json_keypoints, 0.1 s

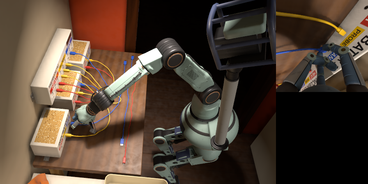R 610 200 34, 57 -3 -82, 82 3 57, 21, tips 0 28 102, 13 2 142, -14 1 142. Base. Camera 345 938 1129, -2 -67 -74, -100 -5 7
{"arm": {"points": [541.9, 202.8, 133.1, 593.1, 199.1, 22.7, 626.6, 200.2, 45.7], "thumb": [0.0, 28.2, 101.5], "index": [13.1, 1.9, 142.2], "middle": [-13.5, 0.6, 141.8]}, "base": [0.0, 0.0, 0.000]}

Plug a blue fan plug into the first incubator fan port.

{"arm": {"points": [545.0, 202.8, 133.0, 602.3, 199.4, 26.9, 623.7, 200.1, 41.5], "thumb": [0.0, 28.1, 102.5], "index": [-8.8, -0.5, 130.1], "middle": [9.4, 0.4, 129.5]}, "base": [0.2, 0.0, 0.000]}
